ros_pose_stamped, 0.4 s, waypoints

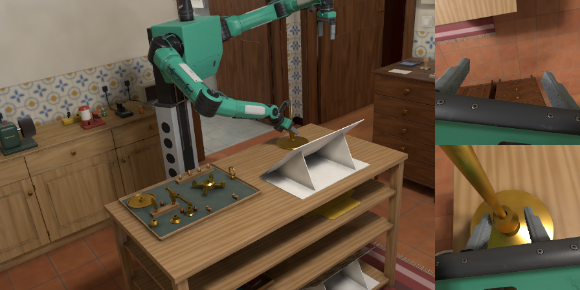R 570 91 69, 25 67 -70, 94 -35 0, 50. L 624 420 483, -1 0 -100, -77 64 1, 110. Base. Camera 1443 -1738 902, -54 74 -40, 83 55 -10
right_pose: {position: {x: 0.5702, y: 0.0907, z: 0.0691}, orientation: {x: -0.759, y: -0.524, z: -0.317, w: 0.222}}
right_gripper: {position: 0.0496}
left_pose: {position: {x: 0.6236, y: 0.4197, z: 0.4829}, orientation: {x: 0.423, y: -0.906, z: -0.002, w: 0.002}}
left_gripper: {position: 0.1100}
base: {forward: 0.0000, left: 0.0000, turn_left: 0.000}

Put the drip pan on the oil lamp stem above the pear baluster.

right_pose: {position: {x: 0.5620, y: 0.0682, z: 0.1032}, orientation: {x: -0.757, y: -0.527, z: -0.316, w: 0.223}}
left_pose: {position: {x: 0.6231, y: 0.4197, z: 0.4832}, orientation: {x: 0.423, y: -0.906, z: -0.002, w: 0.002}}
base: {forward: -0.0001, left: 0.0001, turn_left: 0.000}
